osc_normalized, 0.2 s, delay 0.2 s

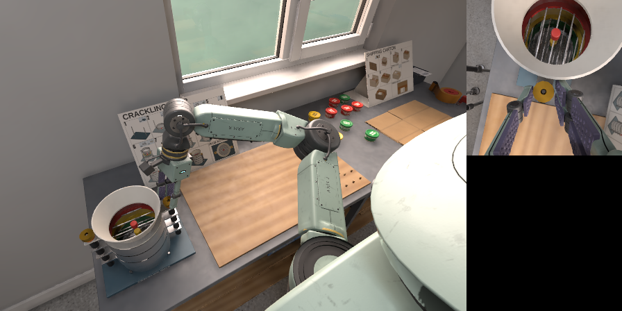R 616 172 196, -6 29 -96, 98 21 0, 34. Base. Camera 180 211 736, 64 -35 -69, -48 -88 0

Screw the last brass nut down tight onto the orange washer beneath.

[0.000, 0.000, 0.000, 0.000, 0.000, 0.000, 0.69, 0.000, 0.000, 0.000]
